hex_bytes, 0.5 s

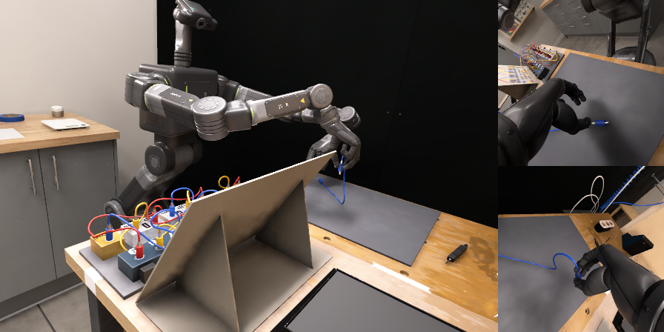R 307 262 876, 1 100 3, 99 0 -15, 7, tips 15 35 124, 24 58 125, 6 57 125, -10 43 56, -22 42 51. L 302 356 1121, 4 100 1, 92 -4 38, 34, tips 15 -22 125, 24 -71 125, 6 -71 125, -10 -41 63, -22 -40 56. Base. Camera 1292, 3 32 95, 100 -8 0

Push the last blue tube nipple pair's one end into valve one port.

800800800800800800FFF8008008008008008008008008008008008008008008007C97E478F7907FB36CA498008008008008008008008008008008008007F880081C800800800
